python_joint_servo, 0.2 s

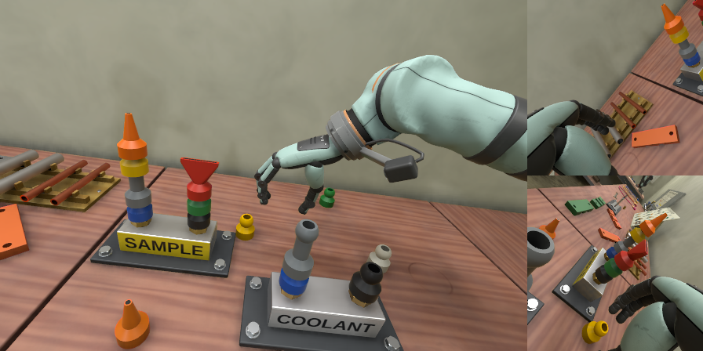R joints 134 85 -85 103 140 -69 3, 588 -173 109, 10 2 -99, 48 87 7, 45, tips 12 10 104, 17 69 105, 3 68 105. L joints 111 79 -33 88 135 -123 57, 598 281 204, 0 0 -100, -91 42 0, 81, tips 13 10 103, 18 -89 104, 3 -90 105. Torso joints 53. Base. Camera 316 -30 304, 83 -32 -46, -29 -95 13
right.servo_j([2.345, 1.485, -1.488, 1.793, 2.437, -1.208, 0.053])
right.gripper.move(0.045)
right.move_thumb(0.012, 0.010, 0.104)
right.move_index(0.017, 0.069, 0.105)
right.move_middle(0.003, 0.068, 0.105)
left.servo_j([1.944, 1.372, -0.581, 1.533, 2.351, -2.149, 0.994])
left.gripper.move(0.081)
left.move_thumb(0.013, 0.010, 0.103)
left.move_index(0.018, -0.089, 0.104)
left.move_middle(0.003, -0.090, 0.105)
torso.move(0.053)
base.move(0.000, 0.000, 0.000)

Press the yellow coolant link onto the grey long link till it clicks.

right.servo_j([2.305, 1.371, -1.537, 1.705, 2.369, -1.104, 0.000])
right.move_index(0.018, 0.069, 0.104)
left.servo_j([1.940, 1.373, -0.580, 1.535, 2.350, -2.146, 0.993])
